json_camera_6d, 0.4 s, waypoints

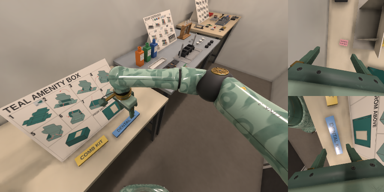R -85 75 531, -1 67 74, -76 -49 43, 63. L -590 -89 376, 7 43 90, 65 66 -37, 100. Base. Head 0 49. Camera 1335, 0 -66 -75
{"right": {"position": [-0.085, 0.075, 0.531], "rotation": [-0.654, 0.558, -0.512, -0.757, -0.493, 0.430], "gripper": 0.063}, "left": {"position": [-0.590, -0.089, 0.376], "rotation": [0.758, -0.610, 0.233, 0.649, 0.664, -0.373], "gripper": 0.100}, "base": [0.000, 0.000, 0.000], "head": [0.000, 0.850]}

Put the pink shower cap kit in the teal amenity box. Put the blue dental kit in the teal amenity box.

{"right": {"position": [-0.085, 0.075, 0.531], "rotation": [-0.654, 0.558, -0.512, -0.757, -0.493, 0.430], "gripper": 0.063}, "left": {"position": [-0.547, -0.054, 0.444], "rotation": [0.796, -0.590, 0.136, 0.567, 0.646, -0.512], "gripper": 0.100}, "base": [0.000, 0.000, 0.000], "head": [-0.001, 0.850]}
